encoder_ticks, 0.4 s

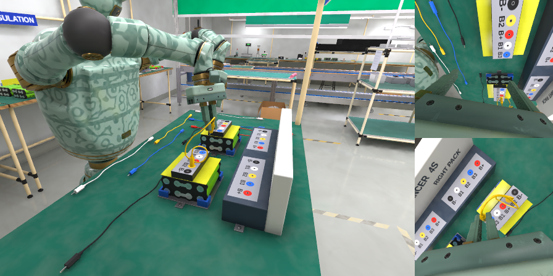R joints 120 19 -108 90 122 -101 138, 566 -107 195, 24 -19 -95, -62 -79 0, 11. L joints 124 37 -111 102 147 -80 149, 476 104 211, -12 -34 -93, 95 -32 -1, 110. Torso joints 268. Base. Camera 752 -695 431, -29 86 -41, 95 32 1
3409,2266,822,3072,3440,894,3623,11,3459,2469,790,3205,3725,1138,3749,110,268,0,0,2048

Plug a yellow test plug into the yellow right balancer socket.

3377,2134,755,2848,3326,870,3645,0,3458,2469,790,3205,3725,1138,3748,110,268,0,0,2048
